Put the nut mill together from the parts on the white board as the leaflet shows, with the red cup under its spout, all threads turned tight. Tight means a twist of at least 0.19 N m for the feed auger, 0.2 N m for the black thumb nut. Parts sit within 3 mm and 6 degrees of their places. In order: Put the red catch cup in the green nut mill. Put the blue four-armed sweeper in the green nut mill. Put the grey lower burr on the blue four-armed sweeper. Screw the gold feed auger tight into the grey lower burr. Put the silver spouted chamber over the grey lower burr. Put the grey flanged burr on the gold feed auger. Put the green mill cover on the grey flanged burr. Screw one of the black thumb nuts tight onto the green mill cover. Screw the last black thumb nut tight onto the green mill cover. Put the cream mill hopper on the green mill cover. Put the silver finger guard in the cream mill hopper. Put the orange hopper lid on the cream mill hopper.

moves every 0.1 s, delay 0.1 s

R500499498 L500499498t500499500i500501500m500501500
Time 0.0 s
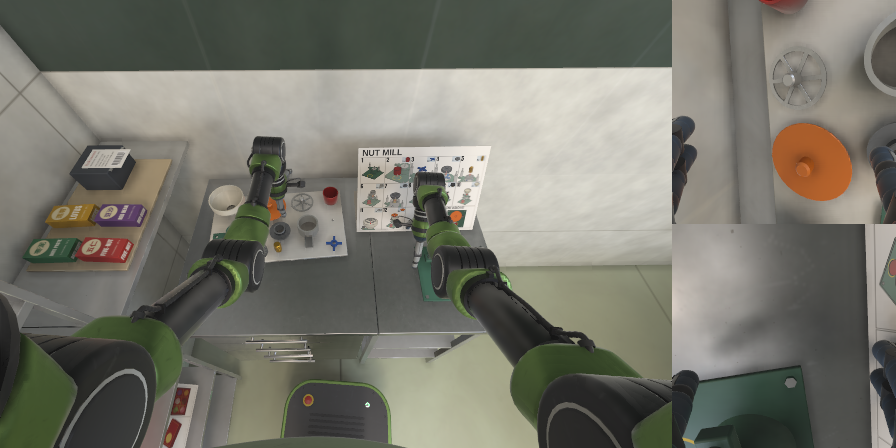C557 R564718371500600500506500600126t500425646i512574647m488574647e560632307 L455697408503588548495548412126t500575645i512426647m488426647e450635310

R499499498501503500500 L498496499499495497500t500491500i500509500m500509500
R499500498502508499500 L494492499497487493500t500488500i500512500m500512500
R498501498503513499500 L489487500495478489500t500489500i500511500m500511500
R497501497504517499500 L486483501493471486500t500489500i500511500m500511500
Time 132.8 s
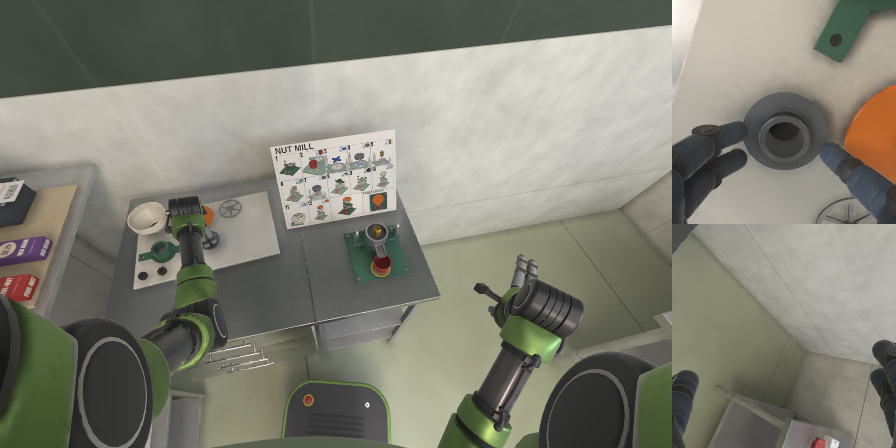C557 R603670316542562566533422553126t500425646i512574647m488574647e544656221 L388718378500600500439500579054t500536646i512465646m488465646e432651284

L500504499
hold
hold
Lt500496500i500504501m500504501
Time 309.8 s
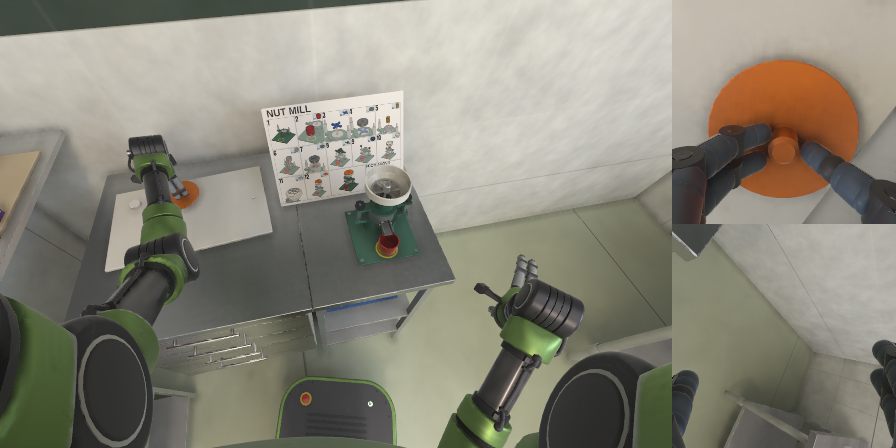C557 R603670316542562566533422553126t500425646i512574647m488574647e544656221 L371688402500600501435500576022t500521645i512483647m488481646e418630309

Li500505500m500504500
Lt500501501i500500499m500504501
Lt500502500i500499499m500504500
Lm500505500
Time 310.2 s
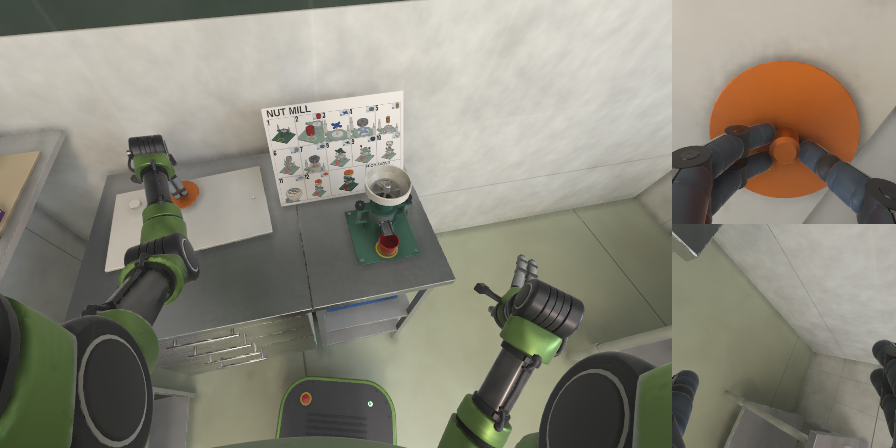C557 R603670316542562566533422553126t500425646i512574647m488574647e544656221 L371687402500600501435500576017t500519645i512485647m488485646e418630309

Lm500506500
hold
Lm500505500
Lm500501499
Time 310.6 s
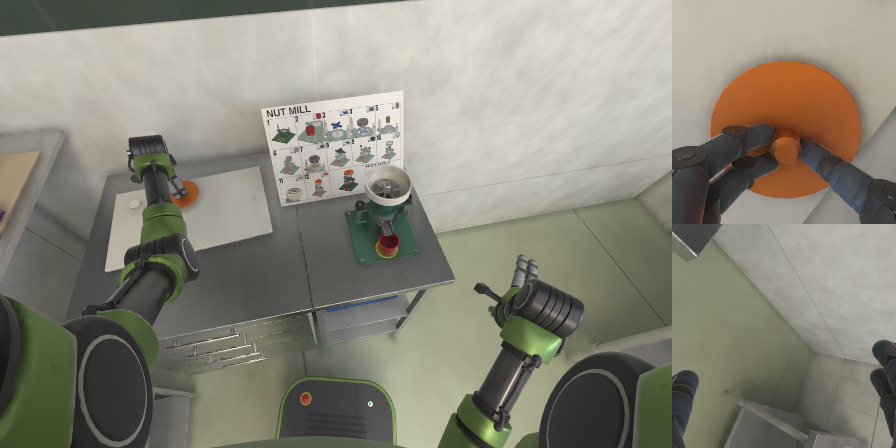C557 R603670316542562566533422553126t500425646i512574647m488574647e544656221 L371688402500600500435500576017t500521645i512484646m488490647e418630309

Lt500496499i500502500m500503499
Lt500495498i500503499m500503498
L500498499
L500496499t500496499i500503499m500504498
L500493499t500495499i500504499m500505498
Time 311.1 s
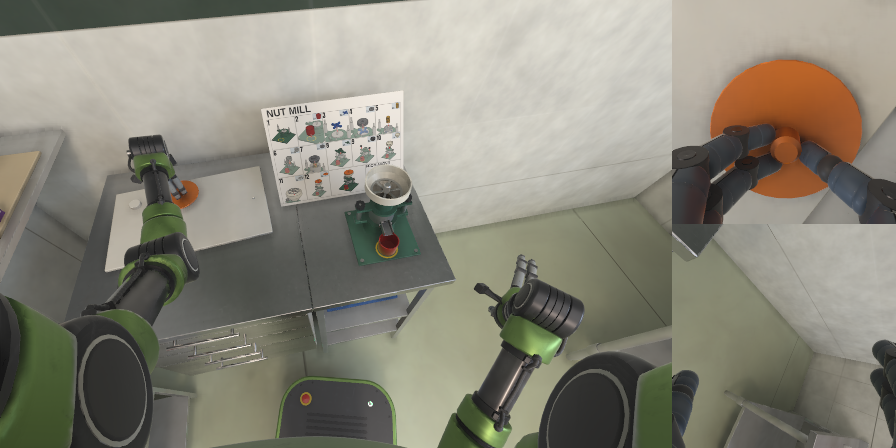C557 R603670316542562566533422553126t500425646i512574647m488574647e544656221 L371688402500600500435500576013t500519644i512485646m488492646e418630309

L501489498t500494499i500505499
L501484498
L501481499t500494498m500505498
L501483499i500506498
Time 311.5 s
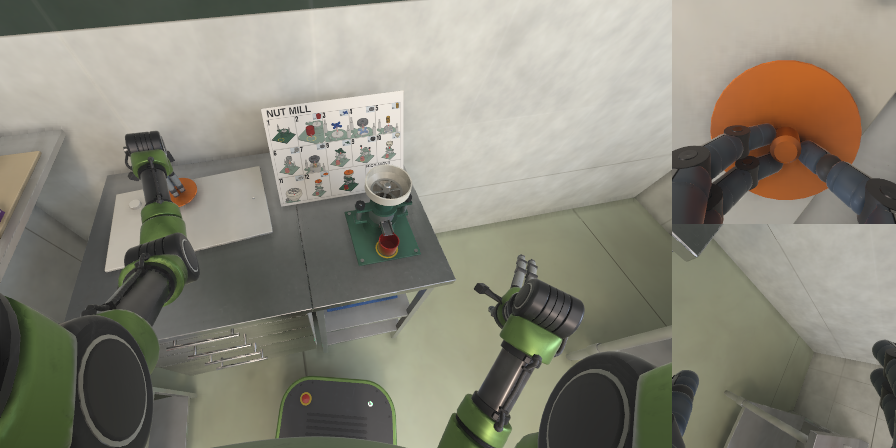C557 R603670316542562566533422553126t500425646i512574647m488574647e544656221 L371684402500600501435500576012t500518645i512485646m488493646e418630309

Lm500506498
hold
hold
hold
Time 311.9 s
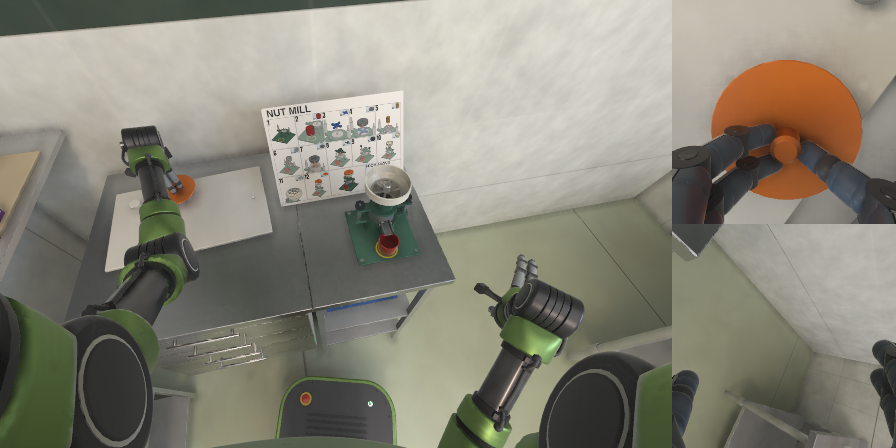C557 R603670316542562566533422553126t500425646i512574647m488574647e544656221 L371681402500600501435500576012t500518645i512486646m488493646e418630309

hold
hold
L502498499
hold
L502498499
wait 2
L513494496500501500500
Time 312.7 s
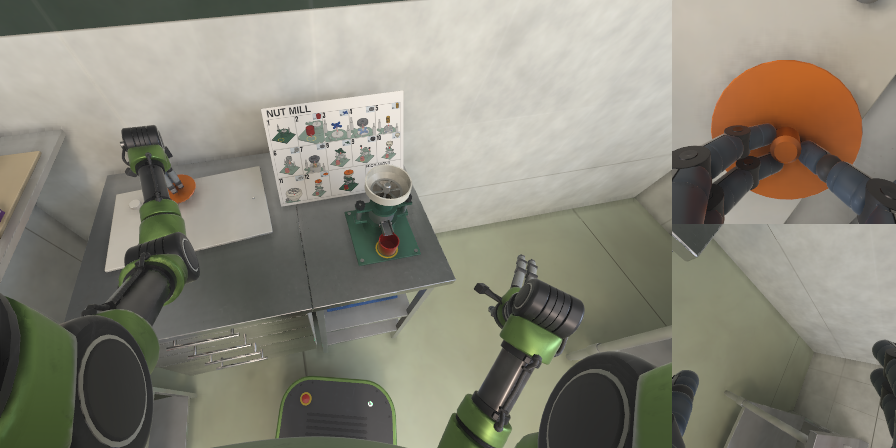C557 R603670316542562566533422553126t500425646i512574647m488574647e544656221 L371680402500600501435500576012t500518645i512486646m488493646e418630309

L526489494
L541483491
L550479490499501500500
L558476489499502500500
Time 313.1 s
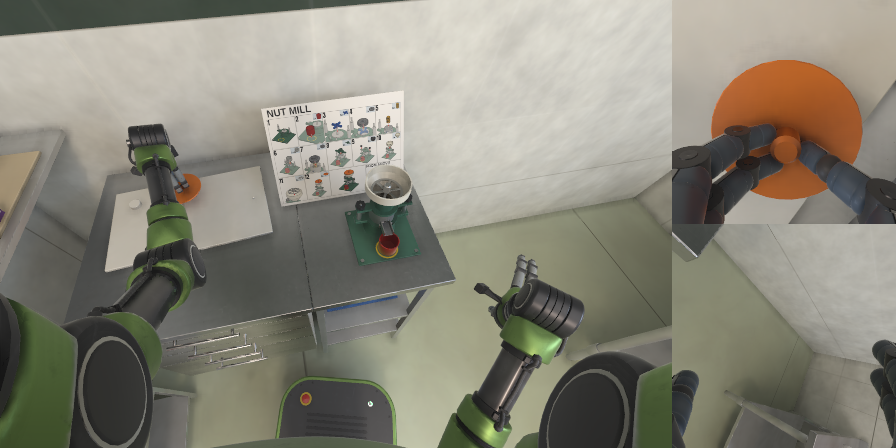C557 R604670316542562566533422553126t500425646i512574647m488574647e544656221 L379677400500600501436500577012t500518645i512486646m488493646e422634307

L561475488t500492498i500507497
L562475488499502500500t500491497i500508497m500507497
L563475488
L563474488499502500500i500508497
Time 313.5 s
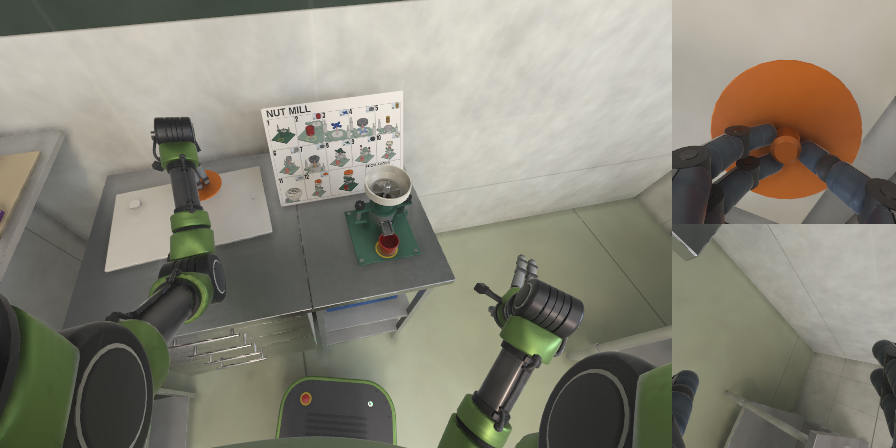C557 R603670316542562566533422553126t500425646i512574647m488574647e544656221 L399669397500600500437500578012t500518645i512486646m488493646e432640303

L563474488
L563474488499502500500
L562474488
L563474488499502499500
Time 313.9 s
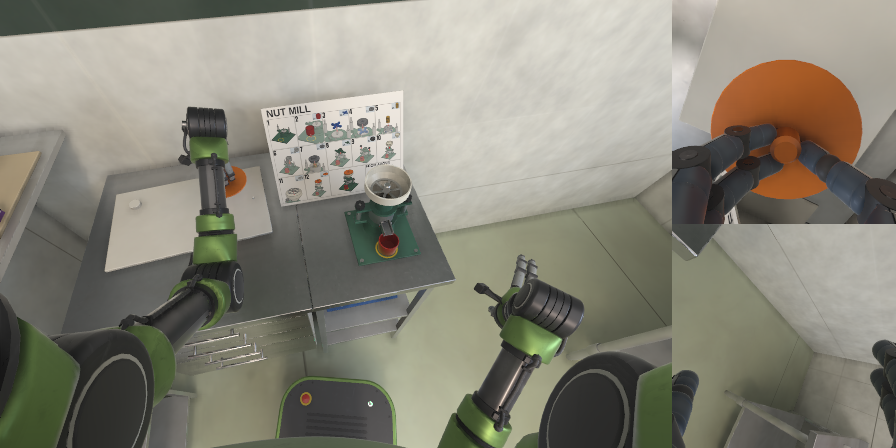C557 R603670316542562566533422553126t500425646i512574647m488574647e544656221 L422660393499600500439500579011t500518645i512486646m488493646e441642302

L563475488499502499500
L562475488
L562474488499502500500
L562474488499502500500
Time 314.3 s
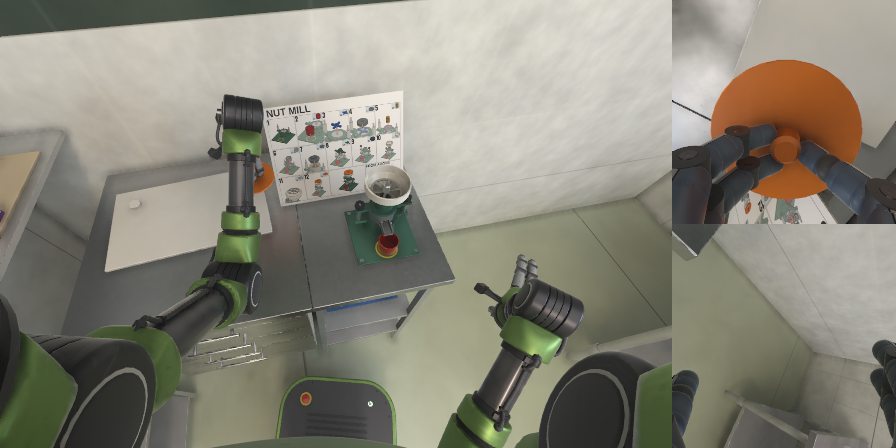C557 R603670316542562566533422553126t500425646i512574647m488574647e544656221 L444651390500600499441500580011t500518645i512486646m488493646e450641303

L562474488499502500500t500493498m500506498
L562475488499502500500t500494498i500507497m500505498
L562475488499502499500i500506498
L562476489499503499500
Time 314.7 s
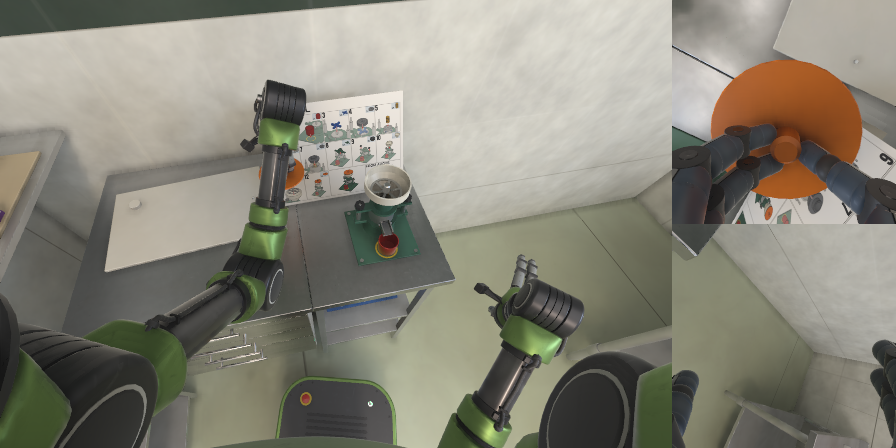C557 R603670316542562566533422553126t500425646i512574647m488574647e543656221 L466642386499600499443501582012t500518645i512486646m488493646e460638305

L562477490499503499500m500504498
L563479491500505500500
L564482492500506500500
L565485492500507500500
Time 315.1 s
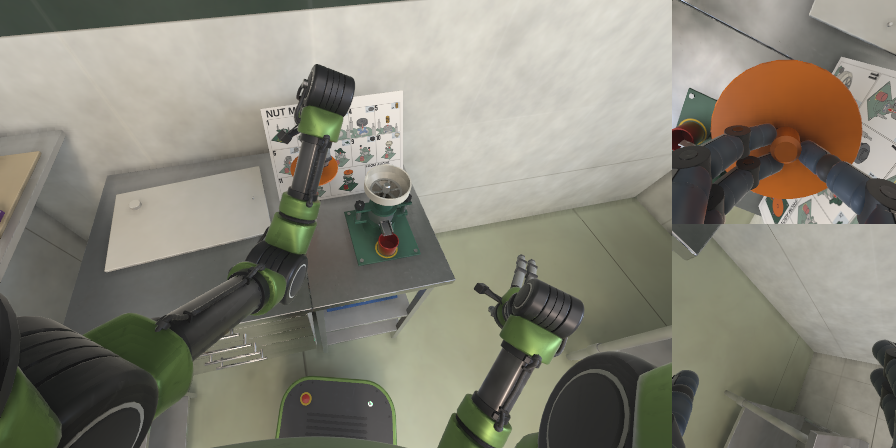C557 R603670316542562566533422553126t500425646i512574647m488574647e543656221 L489634383499600498446501584012t500518645i512486646m488493646e472633308

L565488491500506500500
L565492490500505499500
L563496489500504499500
L556500490499503499500
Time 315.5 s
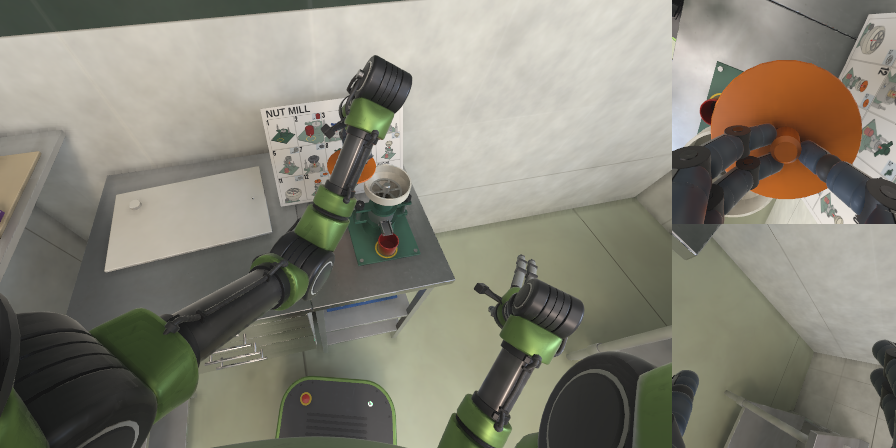C557 R603670316542562566533422553126t500425646i512574647m488574647e543656221 L513630380499600498452501588012t500518645i512486646m488493646e484626308

L548503491499503500500
L538505493t500493498i500507497m500505498
L528506494t500494498
L516504496501501499500
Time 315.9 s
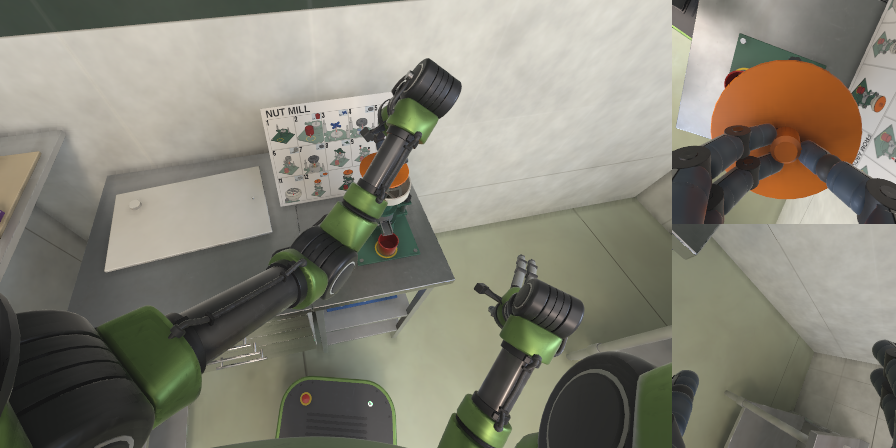C557 R603670316541562566533422553126t500425646i512574647m488574647e543656221 L531631378498600497456502590012t500518645i512486646m488493646e494621307

Li500506498
hold
L499499499500500499500
hold
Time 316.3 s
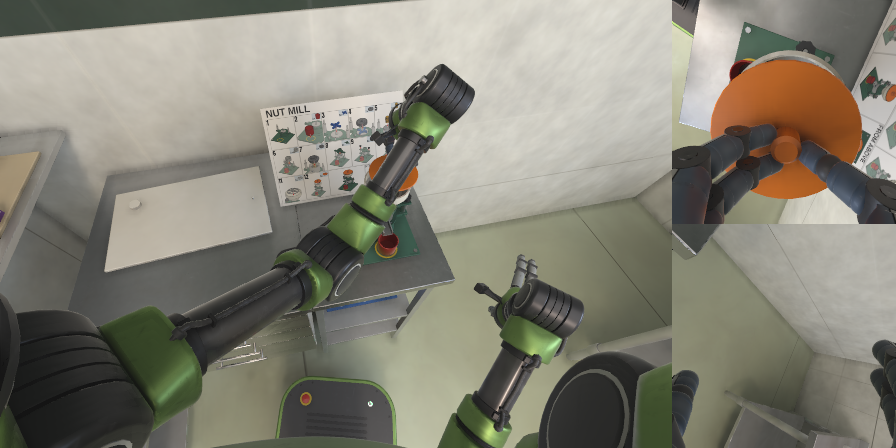C557 R603670316541562566533422553126t500425646i512574647m488574647e543656221 L536632377499600497456502590012t500518645i512486646m488493646e495620306

hold
hold
hold
L497499499
hold
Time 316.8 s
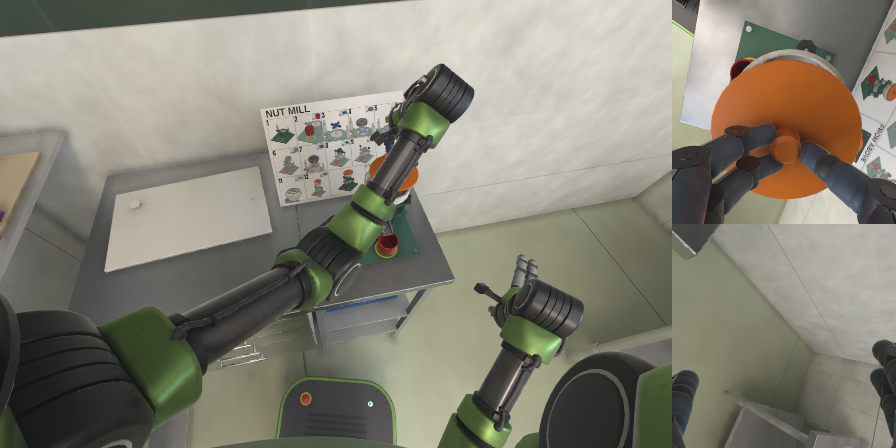C557 R603670316541562566533422553126t500425646i512574647m488574647e543656221 L536632377499600497456502590012t500518645i512486646m488493646e495620306

hold
L498499499
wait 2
L494500497501500500500
L491502496
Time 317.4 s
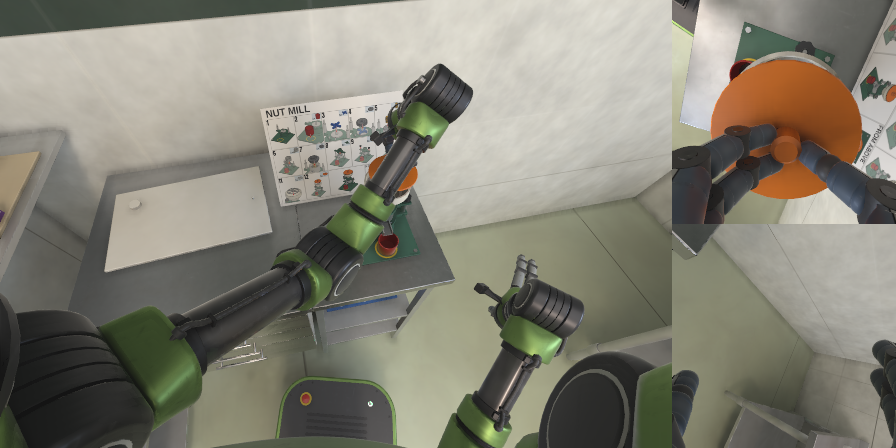C557 R603670316541562566533422553126t500425646i512574647m488574647e543656221 L535632377499600497456502590012t500518645i512486646m488493646e495620306

L491505496502500500500
L494508497
L497510498
L499510499
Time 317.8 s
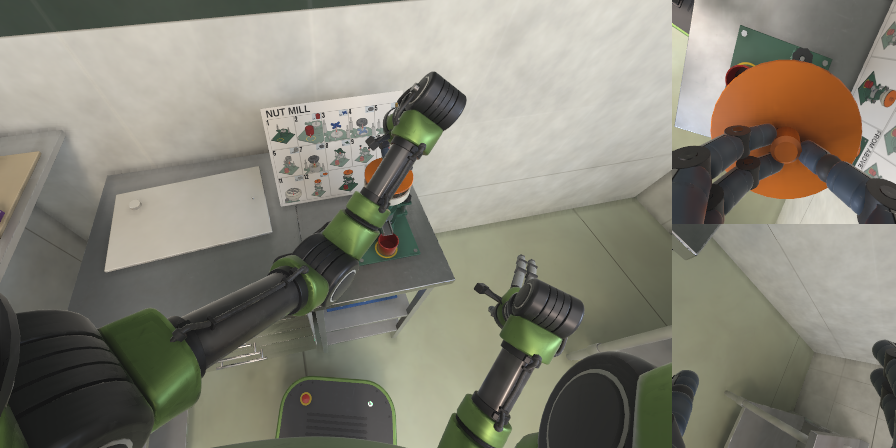C557 R603670316541562566533422553126t500425646i512574647m488574647e543656221 L533635376499600499456501590012t500518645i512486646m488493646e494623304

L500510499
L499510499
L499509499
L498506499
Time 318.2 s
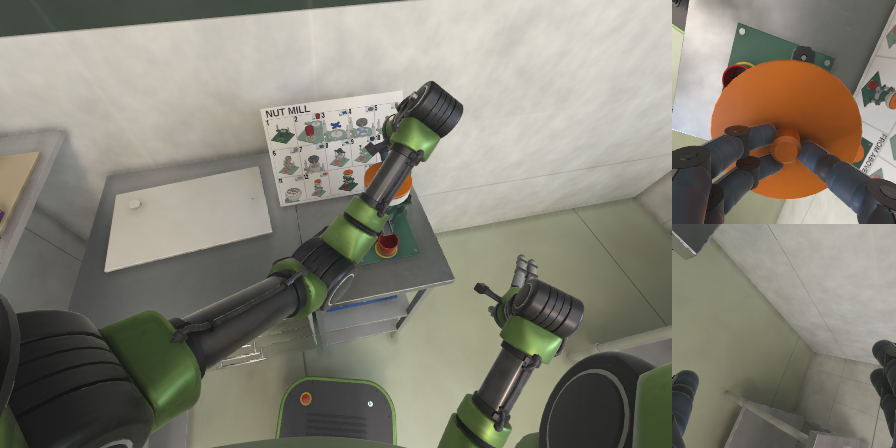C557 R603670316541562566533422553126t500425646i512574647m488574647e543656221 L533639376499600499456501590012t500518645i512486646m488493646e493625303

L499503499500500500500
Li500507497m500504499
hold
hold
Lt500497499i500503499m500502499
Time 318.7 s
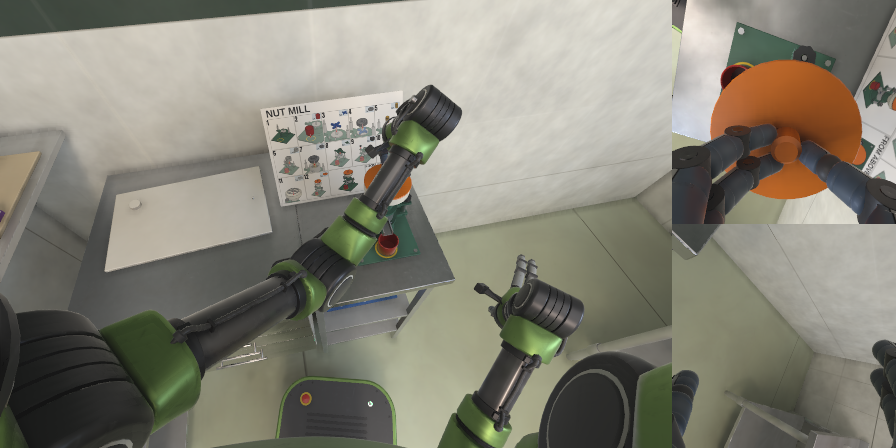C557 R603670316541562566533422553126t500425646i512574647m488574647e543656221 L533640376499600499456501590013t500519645i512485646m488493646e492625303

Lt500499500i500500501m500500499
Lt500501500i500498500m500498500
Lt500503500i500497500m500497500
Lt500504500i500496500m500496500
Lt500508500i500493500m500488500
Lt500509500m500486500
Lt500508500
